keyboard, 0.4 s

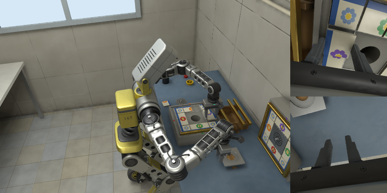R 300 999 765, 0 100 0, 12 0 -99, 28. L 342 1047 1128, 0 100 0, -99 0 -12, 55. Base. Camera 1161, -5 61 79, 100 8 0

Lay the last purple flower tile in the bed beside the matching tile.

L> f10 s2 x10
